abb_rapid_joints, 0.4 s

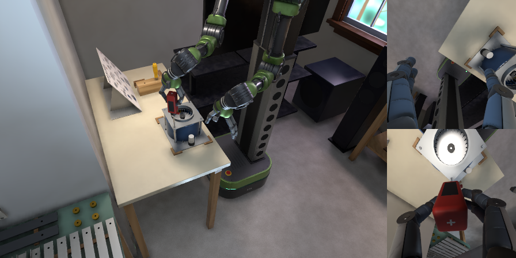R joints -44 35 68 -40 -96 -102, 559 146 1102, 1 1 -100, -76 65 0, 35, tips 0 -27 145, 12 25 146, -12 25 145. L joints 33 -6 114 42 -105 100, 401 342 1039, 0 -1 -100, 50 -86 1, 126, tips 0 75 146, 12 -74 146, -12 -74 147. Torso joints 823. Base. Camera 857 1047 1867, -29 -64 -71, -91 41 1
T_ROB_R: MoveAbsJ [-44.1,35.1,68.1,-40.1,-96.1,-102.4], vmax, fine, tool0;
T_ROB_R: g_MoveTo 35.1;
T_ROB_R: Set_thumb [0.0,-26.8,144.7];
T_ROB_R: Set_index [11.5,25.3,145.7];
T_ROB_R: Set_middle [-11.5,25.5,145.5];
T_ROB_L: MoveAbsJ [32.7,-5.7,114.0,42.1,-105.3,100.2], vmax, fine, tool0;
T_ROB_L: g_MoveTo 126.1;
T_ROB_L: Set_thumb [0.0,74.8,145.5];
T_ROB_L: Set_index [11.5,-74.3,146.3];
T_ROB_L: Set_middle [-11.5,-74.0,146.7];
Set_torso [822.6];
Set_base [0.0,0.0,0.0];

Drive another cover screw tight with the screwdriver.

T_ROB_R: MoveAbsJ [-44.1,35.0,67.1,-39.8,-95.5,-101.9], vmax, fine, tool0;
T_ROB_R: g_MoveTo 20.3;
T_ROB_R: Set_thumb [0.0,5.8,131.3];
T_ROB_R: Set_index [11.5,-1.8,135.6];
T_ROB_R: Set_middle [-11.5,-2.1,134.1];
T_ROB_L: MoveAbsJ [32.7,-5.6,113.9,42.1,-105.3,100.3], vmax, fine, tool0;
T_ROB_L: g_MoveTo 125.5;
T_ROB_L: Set_index [11.5,-74.3,146.4];
T_ROB_L: Set_middle [-11.5,-73.9,146.8];
Set_base [0.1,0.0,0.0];
